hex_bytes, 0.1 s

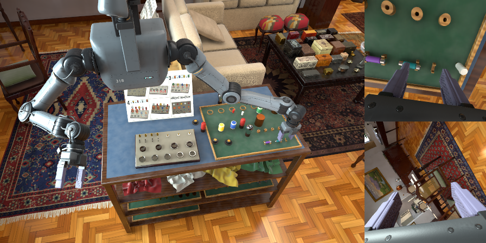R -426 885 456, -6 47 -88, 31 85 43, 94. L 604 1163 904, 0 100 0, 98 0 17, 58. Base. Camera 2030, 0 75 66, 100 0 0

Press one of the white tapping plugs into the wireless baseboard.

800800800800800800000800800800800800800620800800800
